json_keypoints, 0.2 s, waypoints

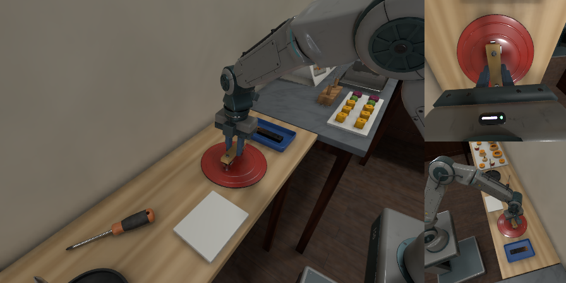R 577 -67 58, 0 1 -100, -100 2 0, 25. Base. Camera 340 392 507, 44 -64 -63, -83 -55 -2
{"arm": {"points": [576.9, -68.1, 178.0, 599.6, -67.7, 58.0, 554.8, -67.0, 57.9]}, "base": [0.0, 0.0, 0.000]}

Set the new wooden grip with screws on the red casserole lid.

{"arm": {"points": [577.1, -69.0, 175.7, 587.4, -68.4, 55.7, 567.4, -68.1, 55.7]}}
